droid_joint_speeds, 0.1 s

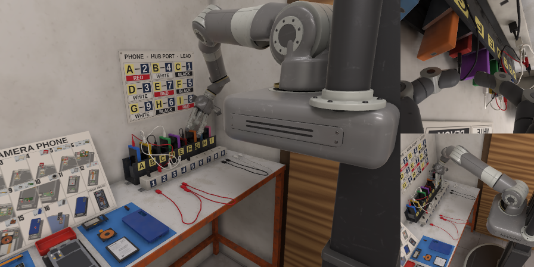R joints 14 75 -41 65 -71 -87 -11, 728 -276 965, 37 44 -82, -78 62 -2, 19, tips 0 -23 158, 30 124 157, 0 20 160, -30 125 157. Torso joints 925. Base. Camera -154 535 1267, 68 -68 -27, -72 -70 -4

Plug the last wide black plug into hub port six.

[-0.23, -0.22, -0.13, 0.54, 0.06, 0.34, 0.01, 0.88, 0.000, 0.000, 0.000, 0.000, 0.000, 0.000, 0.000, 0.000, 0.000, 0.000, 0.000, 0.000, 0.000, 0.000, 0.000, 0.00]
